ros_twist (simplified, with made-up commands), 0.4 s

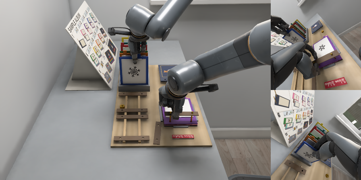R 660 -94 150, 1 -5 -100, 11 -99 5, 0, tips 17 40 123, 24 56 125, 6 56 124, -13 40 63. L 516 105 54, 2 0 -100, -29 96 -1, 6, tips 17 -29 108, 25 -59 110, 6 -45 64, -14 -43 57. Base. Camera 551 816 582, 10 -84 -53, -99 -11 -1

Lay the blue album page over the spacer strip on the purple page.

right_twist: {linear: {x: 0.000, y: 0.000, z: 0.000}, angular: {x: 0.00, y: 0.00, z: 0.00}}
right_gripper: {position: 0.000}
right_thumb: {thumb_x: 0.000, thumb_y: 0.000, thumb_z: 0.000}
right_index: {index_x: 0.000, index_y: -0.001, index_z: -0.002}
right_middle: {middle_x: 0.000, middle_y: 0.000, middle_z: 0.000}
right_ring: {ring_x: 0.000, ring_y: 0.000, ring_z: -0.008}
left_twist: {linear: {x: 0.001, y: -0.001, z: -0.007}, angular: {x: 0.00, y: 0.05, z: 0.00}}
left_gripper: {position: 0.000}
left_thumb: {thumb_x: 0.000, thumb_y: 0.000, thumb_z: 0.000}
left_index: {index_x: 0.000, index_y: 0.000, index_z: 0.000}
left_middle: {middle_x: 0.000, middle_y: 0.000, middle_z: 0.000}
left_ring: {ring_x: 0.000, ring_y: 0.000, ring_z: 0.000}
cmd_vel: {linear: {x: 0.000, y: 0.000}, angular: {z: 0.000}}
